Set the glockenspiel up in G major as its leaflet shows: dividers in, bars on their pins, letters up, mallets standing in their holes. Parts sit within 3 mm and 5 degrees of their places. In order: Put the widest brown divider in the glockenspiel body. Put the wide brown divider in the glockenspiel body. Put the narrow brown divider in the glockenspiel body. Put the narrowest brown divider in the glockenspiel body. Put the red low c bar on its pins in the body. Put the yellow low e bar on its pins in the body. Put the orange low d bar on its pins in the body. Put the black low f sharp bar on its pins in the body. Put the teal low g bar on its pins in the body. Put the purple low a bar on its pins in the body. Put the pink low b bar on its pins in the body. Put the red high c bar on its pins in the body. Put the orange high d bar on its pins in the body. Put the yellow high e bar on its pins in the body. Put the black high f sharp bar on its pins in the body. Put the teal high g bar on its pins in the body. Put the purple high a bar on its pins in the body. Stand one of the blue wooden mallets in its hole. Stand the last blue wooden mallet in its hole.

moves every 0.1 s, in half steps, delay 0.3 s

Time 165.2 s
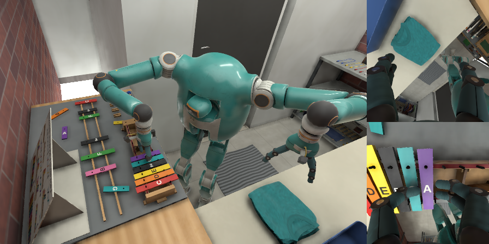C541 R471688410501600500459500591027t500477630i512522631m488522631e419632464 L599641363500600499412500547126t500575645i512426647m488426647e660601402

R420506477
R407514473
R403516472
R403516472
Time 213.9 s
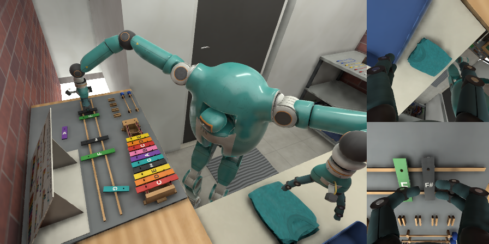C541 R376696499500600500454500589027t500477630i512521631m488521631e440601516 L605641334500600499416500554126t500575645i512426647m488426647e670600368

R498522503498498499500
R498526503
R499520502
R500512500
R500506500
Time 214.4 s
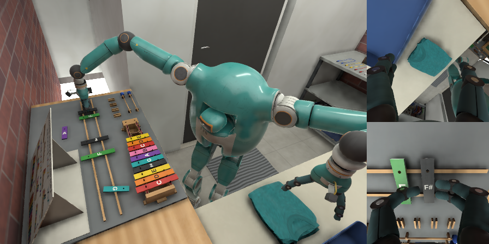C541 R376699499500600500453500588027t500477630i512521631m488521631e439603516 L605641334500600499416500554126t500575645i512426647m488426647e670600368

hold
hold
Rt500506500i500495500m500495500
Rt500507500
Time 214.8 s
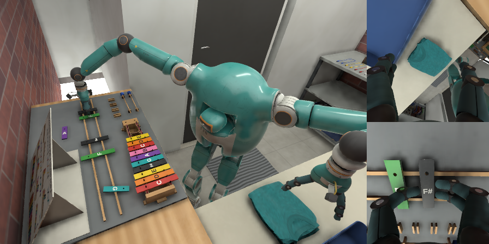C541 R376702499500600499453501588027t500477630i512521631m488521631e438605515 L605641334500600499416500554126t500575645i512426647m488426647e670600368

Ri500495500m500495500
Rt500499499i500499499m500499499
Rt500502498i500497498m500497498
hold
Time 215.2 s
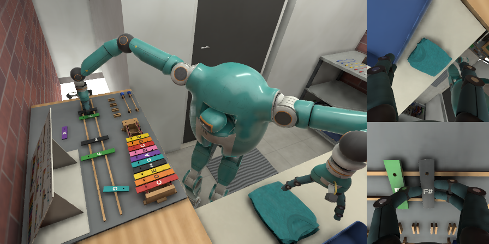C541 R376702499500600499453501588020t500481630i512518631m488518631e438605515 L605641334500600499416500554126t500575645i512426647m488426647e670600368

hold
R500498500
R500494500
R500488500t500503498
R500478500t500504498i500497499m500497499
R500460500t500505498
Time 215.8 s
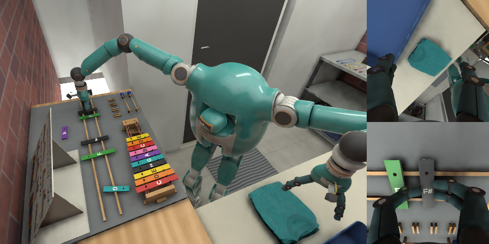C541 R376702500500600500453501588019t500481630i512517630m488517630e438604515 L605641334500600499416500554126t500575645i512426647m488426647e670600368

R501444498i500496499m500496499
R509432494500502500500t500506497m500495499
R521430488i500494498m500495498
R539444474t500507496m500494497
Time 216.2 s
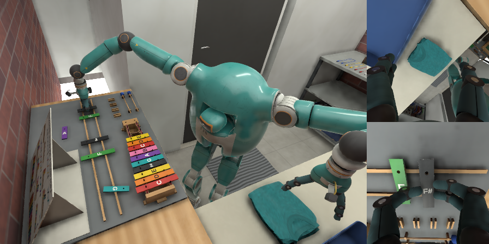C541 R376697500500600499453501588019t500481629i512517630m488517630e439602516 L605641334500600499416500554126t500575645i512426647m488426647e670600368

R557466462500502500500e531466522
R571484453t500508496i500493497m500493497
R580496444
R584500442501502498500
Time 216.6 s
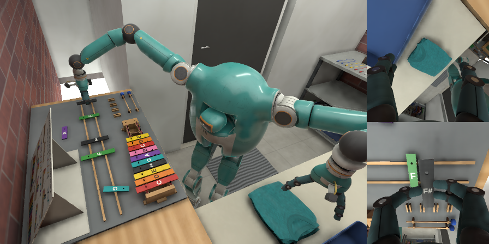C541 R380683496500600499454501589018t500482630i512517631m488517631e445593519 L605641334500600499416500554126t500575645i512426647m488426647e670600368

R584500442t500509495i500493497m500493497
R584500442
R585500443
R585500443500502500500
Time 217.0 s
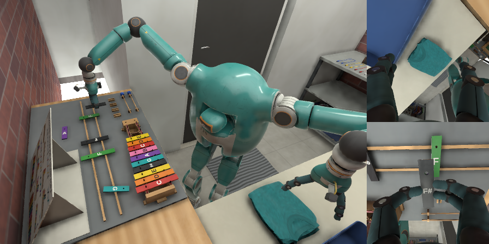C541 R397681485500600500455500590018t500482630i512517631m488517631e451586523 L605641334500600499416500554126t500575645i512426647m488426647e670601368

R583500444
R583500444e494506498
R584502442
R583504444498502499500
